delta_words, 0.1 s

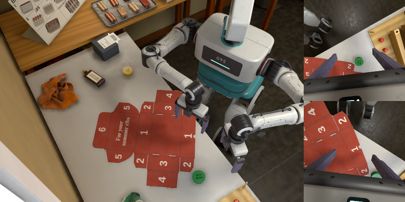R 134 1269 705, 0 100 0, 80 0 -60, 128. L 277 1213 519, 0 100 0, 19 0 -98, 128. Base. Camera 1388, -3 84 55, 100 3 0

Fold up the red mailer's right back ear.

R right 0 tipaway 0 L right 0 tipaway 0 B500500443
